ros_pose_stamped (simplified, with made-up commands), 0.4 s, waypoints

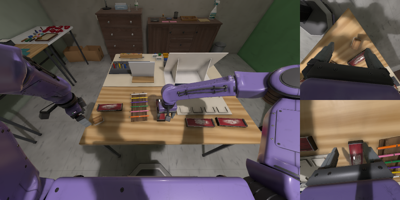R 432 -94 64, -1 -1 -100, -7 100 -1, 75. L 380 340 151, 0 0 -100, 78 62 0, 94. Base. Head 0 52. Camera 126 1 612, 62 0 -78, 0 -100 0
right_pose: {position: {x: 0.4323, y: -0.0941, z: 0.0644}, orientation: {x: 0.034, y: -0.999, z: 0.007, w: 0.003}}
right_gripper: {position: 0.0750}
left_pose: {position: {x: 0.3798, y: 0.3404, z: 0.1510}, orientation: {x: 0.435, y: 0.900, z: 0.001, w: 0.001}}
left_gripper: {position: 0.0940}
base: {forward: 0.0000, left: 0.0000, turn_left: 0.000}
head: {pan: -0.001, tilt: 0.901}

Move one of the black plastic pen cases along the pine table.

right_pose: {position: {x: 0.4355, y: -0.0745, z: 0.0587}, orientation: {x: 0.000, y: -1.000, z: 0.001, w: -0.001}}
left_pose: {position: {x: 0.3796, y: 0.3398, z: 0.1515}, orientation: {x: 0.435, y: 0.900, z: 0.000, w: 0.001}}
